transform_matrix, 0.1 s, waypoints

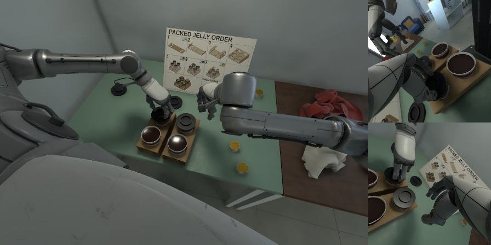R 479 139 182, 0 0 -100, 71 70 0, 53, tips 13 16 134, 26 85 135, 7 86 135, -11 43 71. L 430 319 109, 0 0 -100, 0 100 0, 43, tips 13 -19 134, 26 -78 135, 7 -79 135, -11 -47 60. Base. Head 28 57. Camera 114 34 668, 48 26 -84, 47 -88 0
right matrix: -0.705 0.710 -0.001 0.479 0.710 0.705 0.001 0.139 0.001 0.000 -1.000 0.182; gripper: 0.053; thumb: 0.013 0.016 0.134; index: 0.026 0.085 0.135; middle: 0.007 0.086 0.135; ring: -0.011 0.043 0.071
left matrix: -1.000 0.001 -0.003 0.430 0.001 1.000 -0.001 0.319 0.003 -0.001 -1.000 0.109; gripper: 0.043; thumb: 0.013 -0.019 0.134; index: 0.026 -0.078 0.135; middle: 0.007 -0.079 0.135; ring: -0.011 -0.047 0.060
base: 0.000 0.000 0.000
head: 0.494 0.995

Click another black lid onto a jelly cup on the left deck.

right matrix: -0.706 0.708 0.002 0.479 0.708 0.706 -0.002 0.139 -0.003 0.000 -1.000 0.183; thumb: 0.013 0.015 0.134
left matrix: -1.000 0.003 -0.002 0.431 0.003 1.000 -0.002 0.320 0.002 -0.002 -1.000 0.112; gripper: 0.028; thumb: 0.014 -0.033 0.132; index: 0.025 -0.074 0.134; middle: 0.007 -0.073 0.133
head: 0.482 0.989
